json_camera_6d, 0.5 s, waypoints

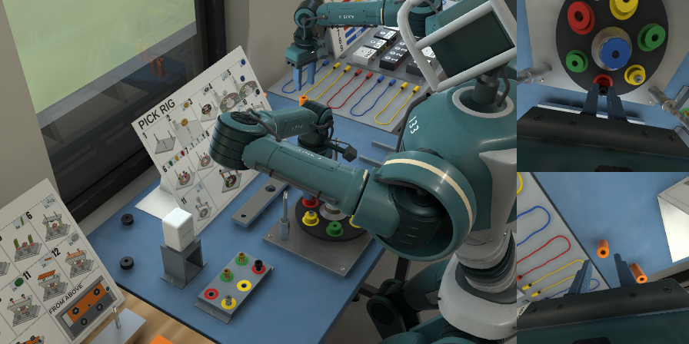R 132 -256 1693, 1 77 63, -75 42 -50, 40. L 122 45 1387, 1 78 63, -56 53 -64, 16. Base. Camera 1780, -1 -78 -63
{"right": {"position": [0.132, -0.256, 1.693], "rotation": [0.660, 0.472, -0.585, -0.751, 0.425, -0.505], "gripper": 0.040}, "left": {"position": [0.122, 0.045, 1.387], "rotation": [0.831, 0.342, -0.438, -0.555, 0.528, -0.642], "gripper": 0.016}, "base": [0.000, 0.000, 0.000]}

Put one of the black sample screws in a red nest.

{"right": {"position": [0.132, -0.256, 1.693], "rotation": [0.660, 0.472, -0.585, -0.751, 0.425, -0.505], "gripper": 0.040}, "left": {"position": [0.123, 0.049, 1.390], "rotation": [0.831, 0.344, -0.438, -0.556, 0.528, -0.641], "gripper": 0.030}, "base": [0.000, 0.000, 0.000]}
